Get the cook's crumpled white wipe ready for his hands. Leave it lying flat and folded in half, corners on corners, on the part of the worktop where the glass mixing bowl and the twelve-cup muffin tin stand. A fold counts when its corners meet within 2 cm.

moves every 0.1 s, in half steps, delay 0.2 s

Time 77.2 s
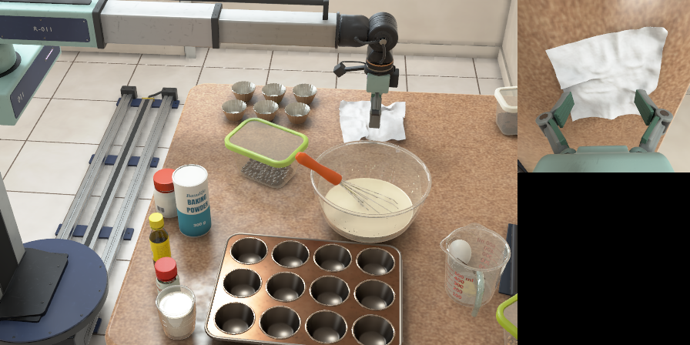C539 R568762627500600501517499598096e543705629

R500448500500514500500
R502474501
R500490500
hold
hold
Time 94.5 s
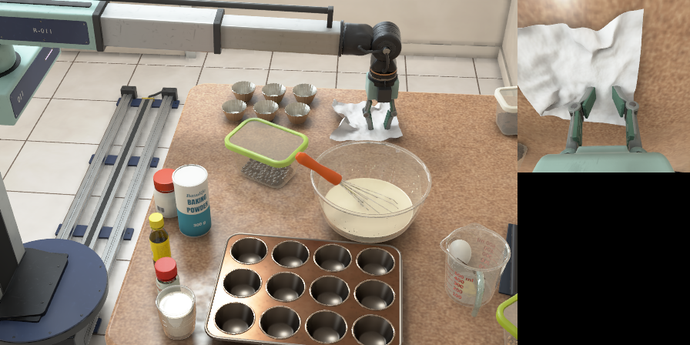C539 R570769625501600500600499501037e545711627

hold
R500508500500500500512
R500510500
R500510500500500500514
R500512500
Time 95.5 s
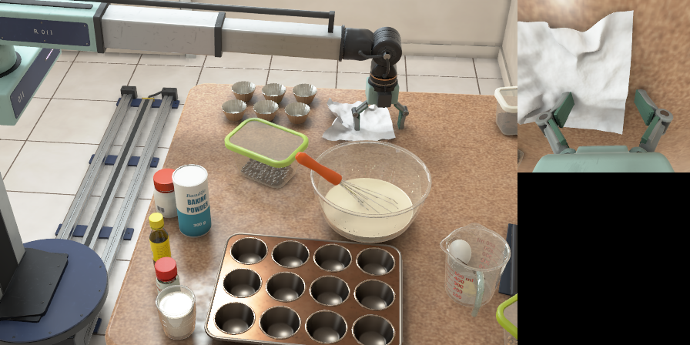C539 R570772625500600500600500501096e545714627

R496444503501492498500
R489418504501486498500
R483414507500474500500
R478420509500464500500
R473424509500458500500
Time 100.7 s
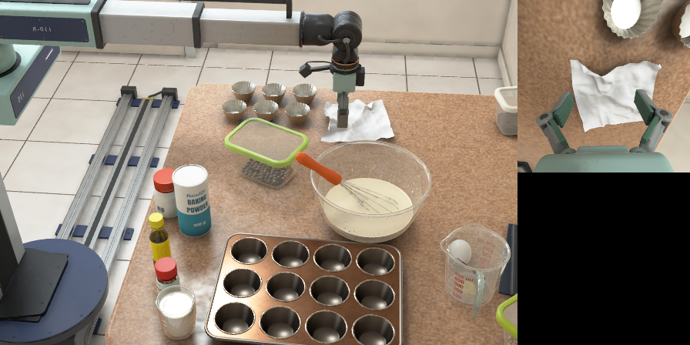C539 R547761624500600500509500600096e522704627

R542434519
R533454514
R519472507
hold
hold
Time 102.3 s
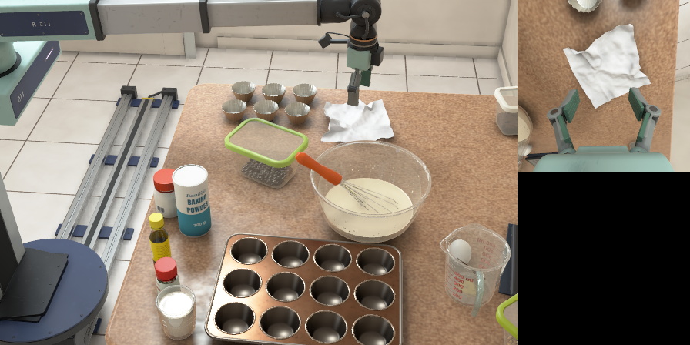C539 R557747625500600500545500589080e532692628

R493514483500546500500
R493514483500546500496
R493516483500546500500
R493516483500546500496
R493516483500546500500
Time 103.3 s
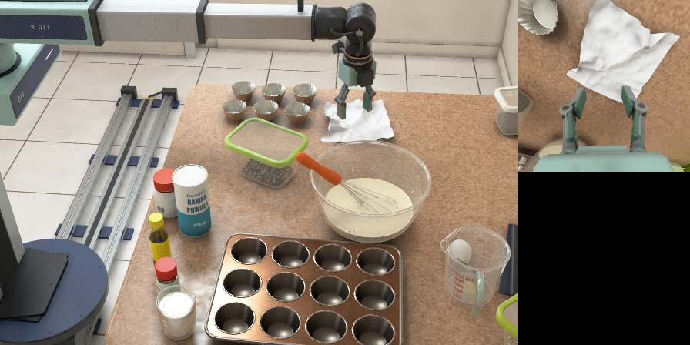C539 R553754618500600501592500540059e529698621

R492514485500546500500
R494516486500544500497
R495520487500540500500
R496524489500534500500
R497536492500522500500
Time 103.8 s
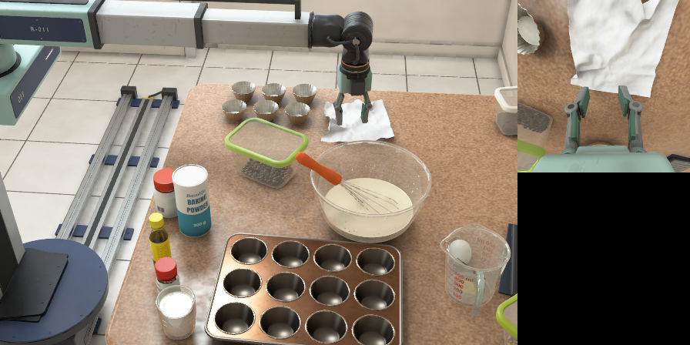C539 R552757615500600501600500506048e527701618

R497548496
R497554496
R498548499
R500532500
hold
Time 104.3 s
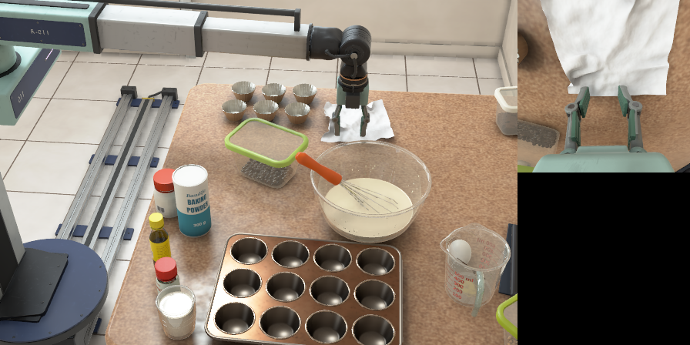C539 R551766613500600501600500490048e526708617

hold
R500506500500500500490
R500506500500500500490
R500506500500500500490
hold
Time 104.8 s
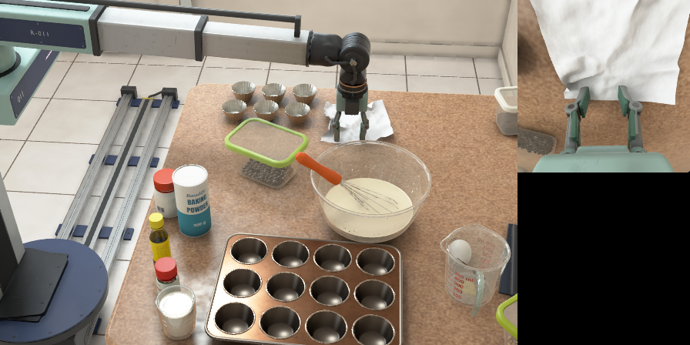C539 R551769613500600500600500490048e526711617

hold
hold
R502508501500500500492
hold
R502508501
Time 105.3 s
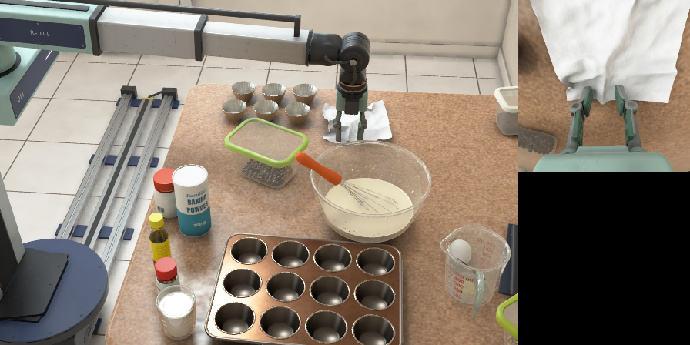C539 R551769613500600500600500490038e526711617

hold
R502508501500500500492
hold
hold
R502506501
R502506501500498500492
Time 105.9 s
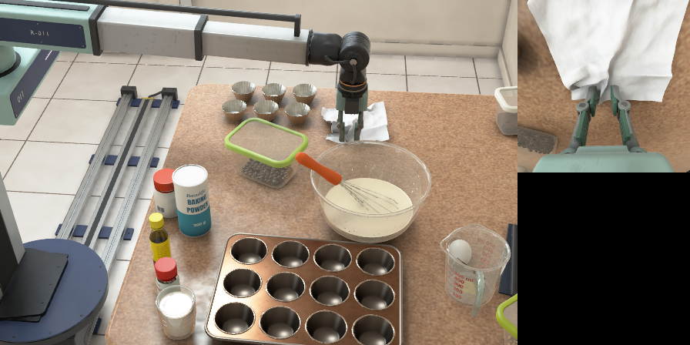C539 R551768613500600500600500490023e526711617

hold
R500506500
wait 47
R500504500500500500508
R500494500
R500478500500500500520
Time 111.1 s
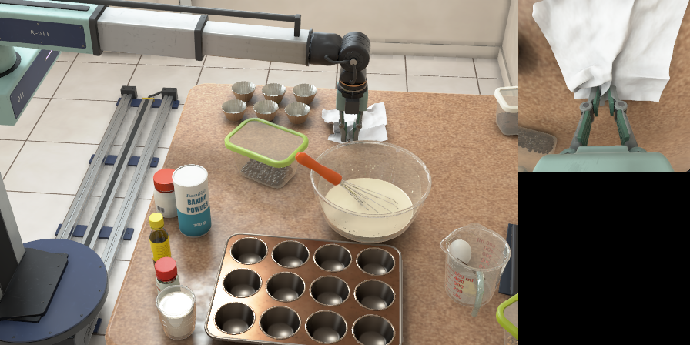C539 R551768613500600500600500491015e526711617

R501452503
R503432508500496500505
R504440511500482500500
R505456513500468500505
R506474514500458500500
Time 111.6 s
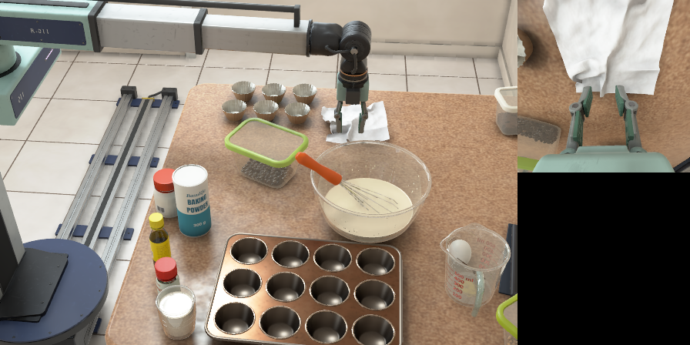C539 R551760613500600500600500492039e526705617

R507480517500454500504
R508482520500454500500
R507482521500454500505
R507484521500452500500
R507484521500452500504
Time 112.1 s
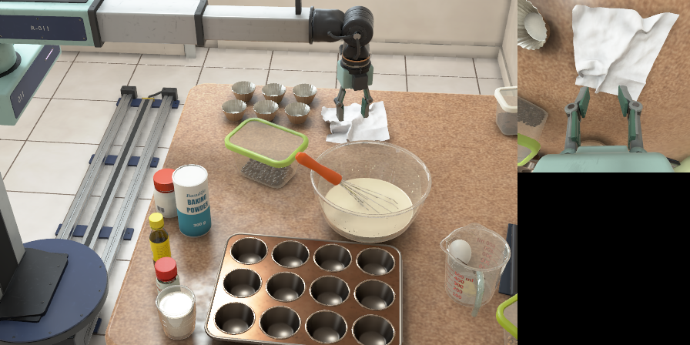C539 R552754617500600500597500523052e527699620

R507484521500452500500
R507484521500454500505
R507484521500454500500
R508484520500454500505
R508482520500454500500
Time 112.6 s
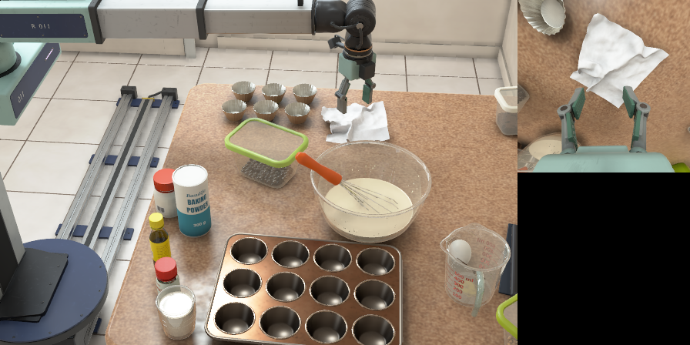C539 R554751622500600500583500556063e529695624

R508482520500454500504
R507482521500454500500
R507484521500454500505
R509484522500454500500
R507484521500454500500
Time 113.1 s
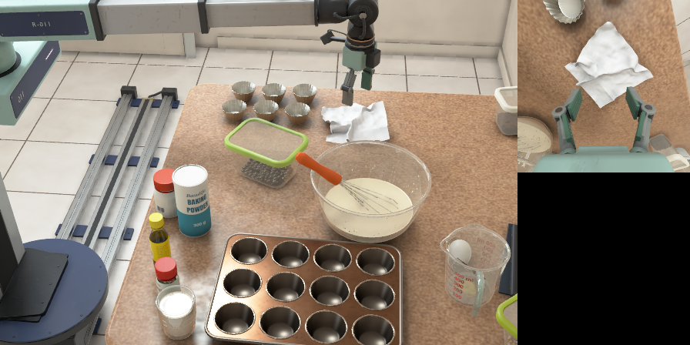C539 R556747626500600500559500581076e531692628

R506486519500460500500
R505488513500468500500
R503494508500480500500
R503498504500490500503
hold
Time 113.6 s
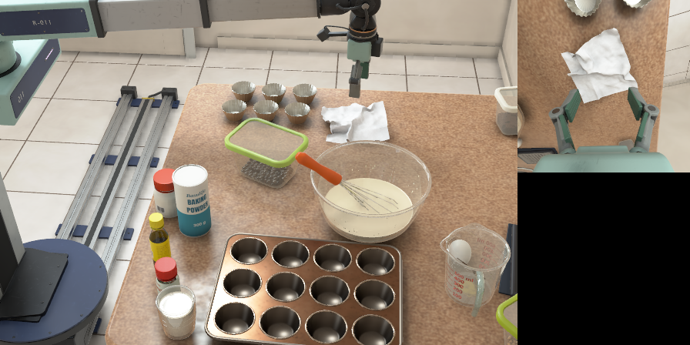C539 R557744630500600500532500595078e532689632

hold
R500500500
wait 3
R492508489502496501488
R482520478503490499463
R470536461504482500500
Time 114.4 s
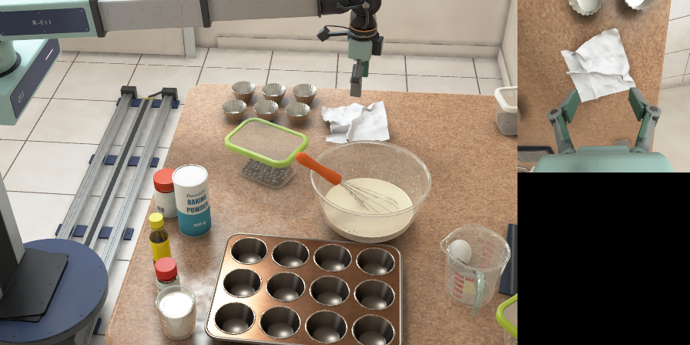C539 R557744630500600500530500596081e532689633

R460548449504476500460
R453556441504472500460
R451558436505470498462
R455556442505472498500
R463554453504476500500
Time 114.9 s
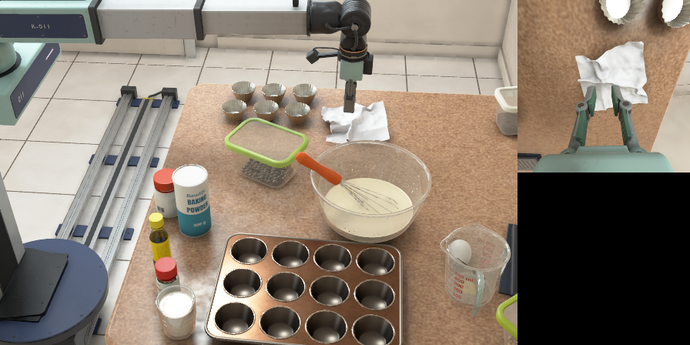C539 R550753621500600503515497599015e526696624

R476552472503484499500
R487554487
R495552497
R498546504500500500514
R499530506
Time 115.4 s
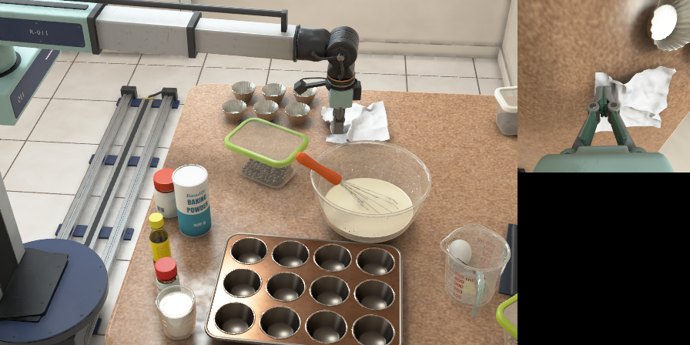C539 R544765613500600506501494600000e519706615

R500514509502500501528
R501508512
R502508514500500500516
R500508522500500500500
R500506522497500501521
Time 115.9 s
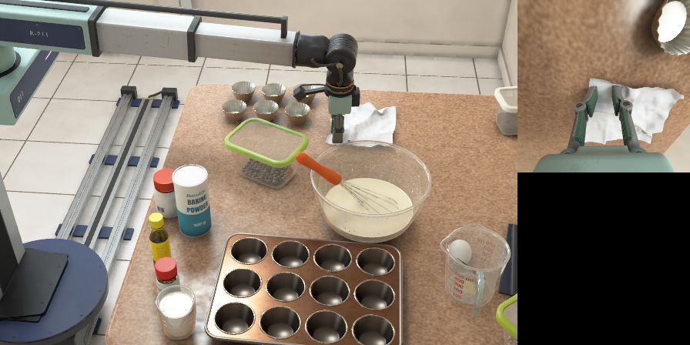C539 R543768614500600506501494600027e519711615

R501506525
R501506525500500500522
R501506525500500500500
R501508525500500500524
R501514530
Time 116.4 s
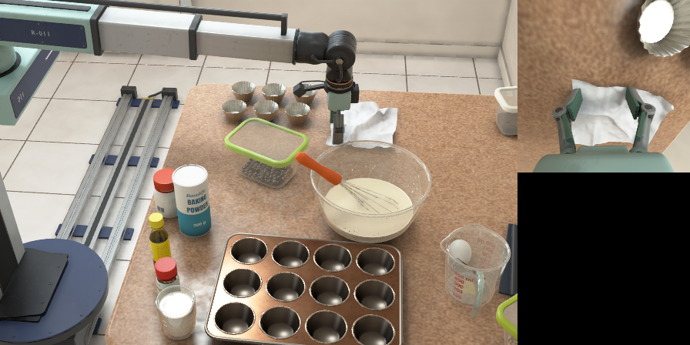C539 R543769619500600505501495600073e519712620

R499516533
R501498525
R502472514500502500497
R510444507498508499500
R521424508497516501500
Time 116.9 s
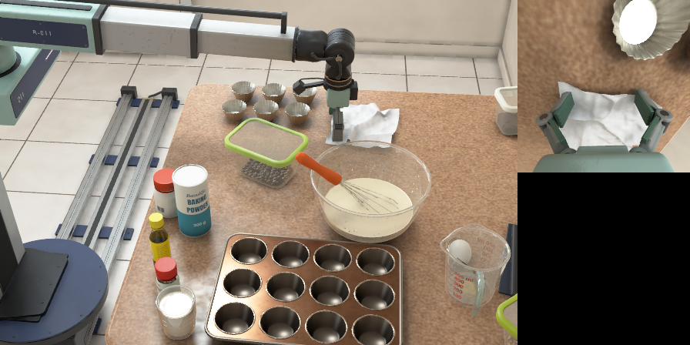C539 R544771625500600505501495600096e519713626

R534416512497528501500
R546418516497536501500
R550420516497540501500
R550426516495540502497
R542438514496534503500
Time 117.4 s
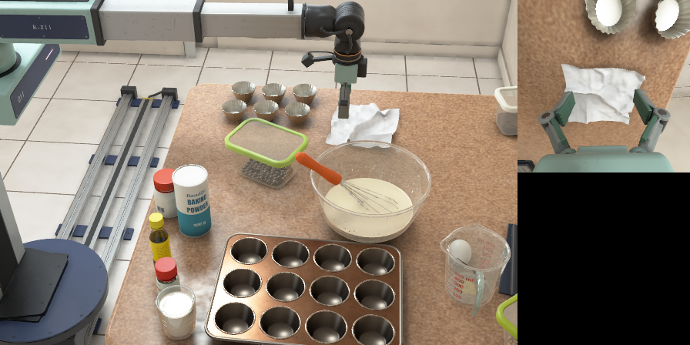C539 R550755628501600503518497598093e524700629

R532454512497526501500
R519472507
hold
R502498501500502500500
hold
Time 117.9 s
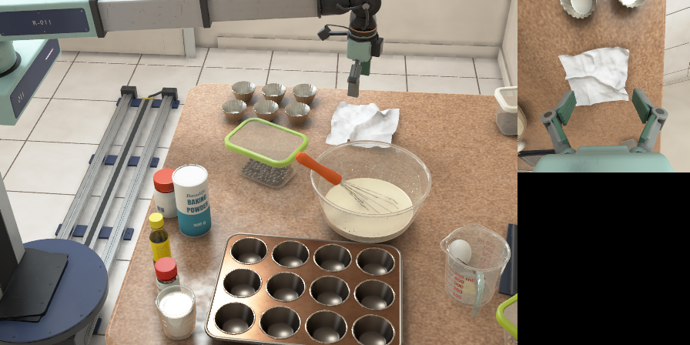C539 R557744631500600501538499593090e532689632

hold
hold
R501504498500492500497
R502508496500482500500
R503514495500470500500
R504518493500462500488
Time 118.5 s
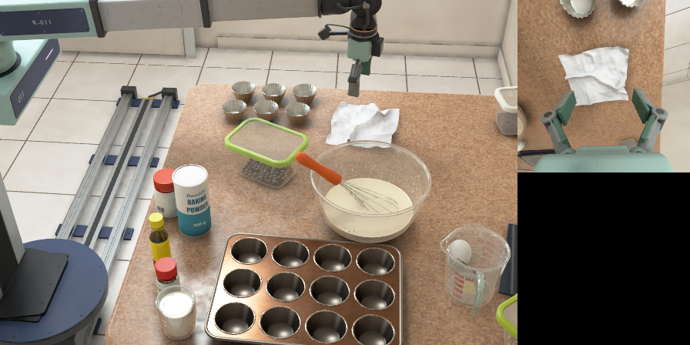C539 R557744630500600501536499593090e532689632

R504520493500456500500
R504520491500454500495
R504520493500454500500
R504518493500454500496
R504518493501454498500
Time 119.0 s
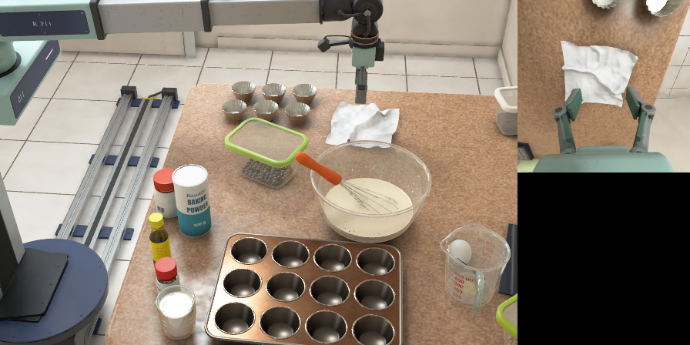C539 R558748629500600501507499600073e533692631

R505518494501454498495
R504520493500456500500
R505520494498456499496
R504520491498456499500
R504520493500454500495
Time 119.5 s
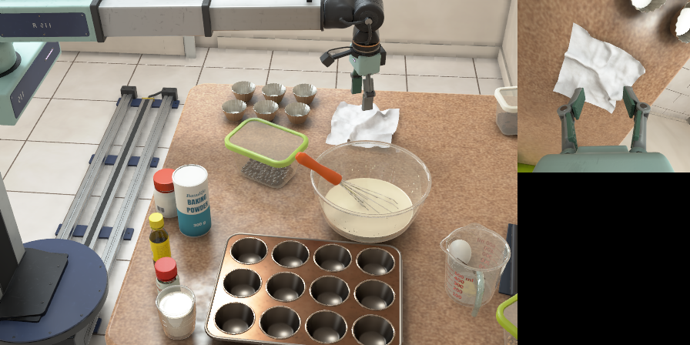C539 R559752627500600501473499596061e534696629

R504520493500454500500
R504520493500454500496
R504520493500454500500
R504520493500456500496
R503520495500460500500
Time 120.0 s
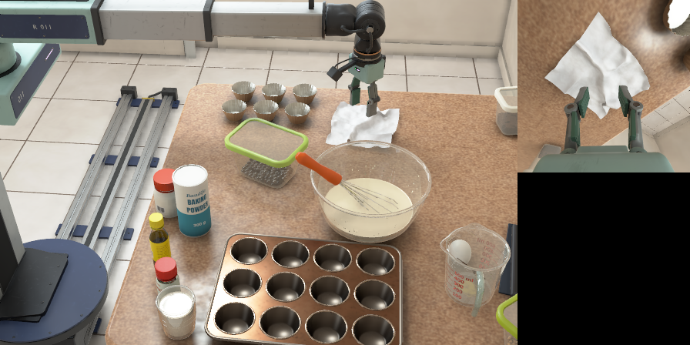C539 R560756626500600500442500581050e535700628

R503524495500466500500
R502536496500478500500
R502548496
R501552498
R501546498500500500513
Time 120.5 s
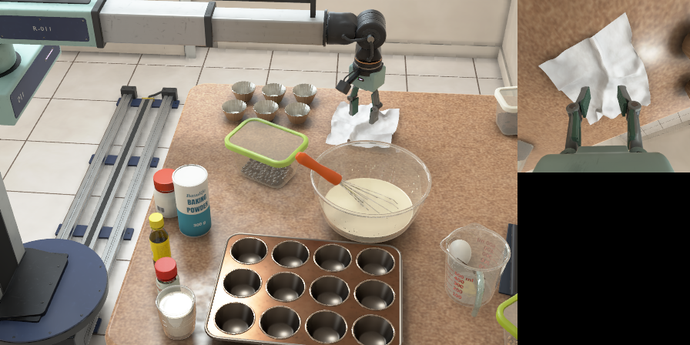C539 R560761625500600500424500565046e536704627

R500532500
R503520499500500500525
R503510499
R503508499500500500513
R501510498
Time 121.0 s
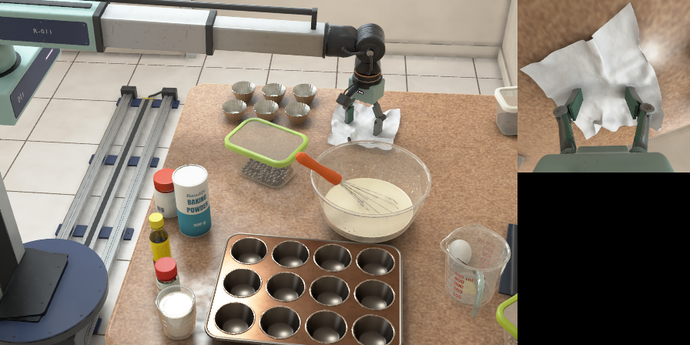C539 R561770624500600500423500564071e536712627

R501510498500500500514
R501512498
R503514499
R503496499
R500474500
